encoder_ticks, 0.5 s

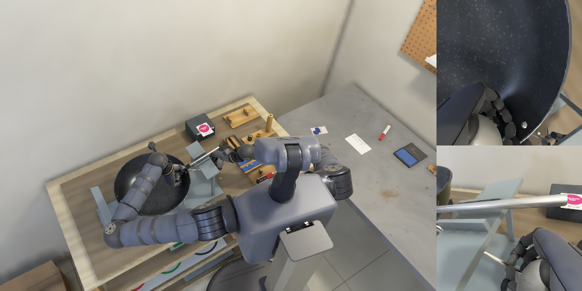R joints 49 26 -77 99 39 -42 76, 487 87 88, -21 60 -77, 97 24 -8, 0, tips 18 42 105, 19 56 107, 7 45 63, -11 43 56, -22 42 51. L joints 38 64 -45 117 80 -76 142, 461 209 165, 18 -84 -52, 4 -52 85, 0, tips 19 -36 106, 19 -54 107, 7 -44 67, -10 -40 59, -21 -40 54. Torso joints 728. Base. Camera -417 386 1478, 58 -22 -78, -33 -94 2
2605,2342,1176,3176,2495,1566,2915,0,18,42,105,19,56,107,7,45,63,-11,43,56,-22,42,51,2477,2772,1537,3379,2960,1179,3665,0,19,-36,106,19,-54,107,7,-44,67,-10,-40,59,-21,-40,54,728,0,0,2048

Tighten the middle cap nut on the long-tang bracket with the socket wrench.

2739,2232,1154,2882,3097,1368,2521,0,22,64,90,28,26,75,7,45,63,-10,43,56,-22,42,51,2397,2836,1543,3456,2820,1357,3549,0,18,-39,104,20,-50,106,7,-44,65,-10,-41,58,-21,-40,53,728,0,0,2048
